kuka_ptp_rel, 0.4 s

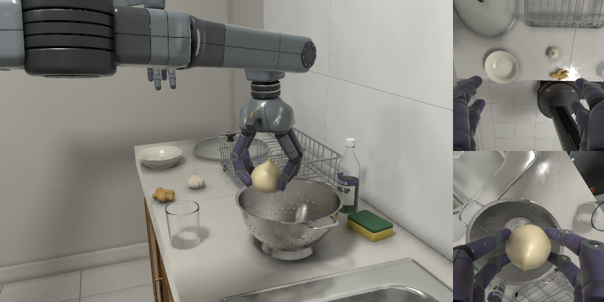R joints 90 24 -101 56 -84 79 70, 744 -104 183, 2 1 -100, -77 64 -1, 54, tips 23 -37 175, 22 36 175, -22 37 175, -22 -36 175. L joints 97 72 -90 84 -89 97 -79, 603 441 325, 0 0 -100, 0 -100 0, 151, tips 22 88 176, 22 -88 176, -22 -88 176, -22 88 176. Torso joints 744. Camera 425 -915 535, 26 91 -32, 96 -28 -3

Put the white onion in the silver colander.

R: PTP_REL {A1 -5.09, A2 -9.07, A3 0.36, A4 -17.06, A5 0.36, A6 -3.01, A7 -7.71}
R: GRIP(39.4)
L: PTP_REL {A1 0.06, A2 0.12, A3 0.04, A4 0.31, A5 -0.02, A6 0.06, A7 0.20}
